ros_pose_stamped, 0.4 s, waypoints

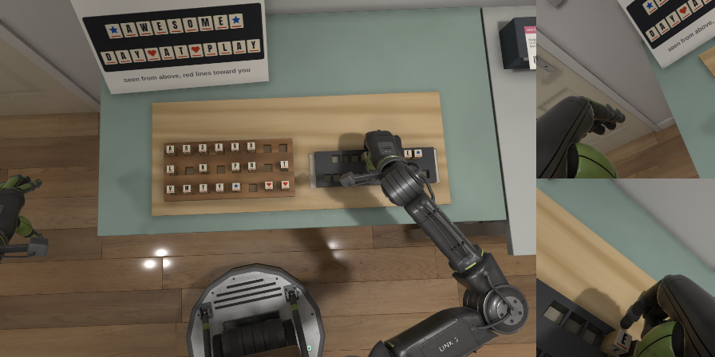R 489 -402 61, 0 0 -100, 99 -17 0, 19, tips 15 23 124, 15 68 125, 7 45 65, -10 41 57, -22 41 51. L 481 312 244, 0 0 -100, -100 0 0, 96, tips 15 12 123, 21 -106 124, 4 -106 125, -13 -107 122, -28 -104 102. Base. Camera 329 -125 1060, 15 -3 -99, -20 -98 -1
right_pose: {position: {x: 0.4893, y: -0.4019, z: 0.0611}, orientation: {x: -0.764, y: -0.645, z: 0.002, w: 0.000}}
right_gripper: {position: 0.0187}
right_thumb: {thumb_x: 0.0147, thumb_y: 0.0232, thumb_z: 0.1241}
right_index: {index_x: 0.0148, index_y: 0.0684, index_z: 0.1251}
right_middle: {middle_x: 0.0068, middle_y: 0.0454, middle_z: 0.0652}
right_ring: {ring_x: -0.0099, ring_y: 0.0413, ring_z: 0.0574}
right_little: {little_x: -0.0220, little_y: 0.0412, little_z: 0.0514}
left_pose: {position: {x: 0.4809, y: 0.3122, z: 0.2439}, orientation: {x: 0.707, y: -0.707, z: -0.001, w: 0.001}}
left_gripper: {position: 0.0960}
left_thumb: {thumb_x: 0.0151, thumb_y: 0.0120, thumb_z: 0.1231}
left_index: {index_x: 0.0211, index_y: -0.1056, index_z: 0.1242}
left_middle: {middle_x: 0.0040, middle_y: -0.1062, middle_z: 0.1253}
left_ring: {ring_x: -0.0125, ring_y: -0.1069, ring_z: 0.1215}
left_little: {little_x: -0.0281, little_y: -0.1044, little_z: 0.1022}
base: {forward: 0.0000, left: 0.0000, turn_left: 0.000}

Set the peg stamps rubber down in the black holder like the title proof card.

right_pose: {position: {x: 0.4909, y: -0.3548, z: 0.0897}, orientation: {x: -0.764, y: -0.645, z: 0.001, w: 0.000}}
right_thumb: {thumb_x: 0.0148, thumb_y: 0.0225, thumb_z: 0.1241}
right_index: {index_x: 0.0148, index_y: 0.0711, index_z: 0.1255}
right_middle: {middle_x: 0.0058, middle_y: 0.0430, middle_z: 0.0729}
right_ring: {ring_x: -0.0099, ring_y: 0.0407, ring_z: 0.0631}
right_little: {little_x: -0.0209, little_y: 0.0396, little_z: 0.0584}
left_pose: {position: {x: 0.4805, y: 0.3120, z: 0.2442}, orientation: {x: 0.707, y: -0.707, z: -0.001, w: 0.001}}
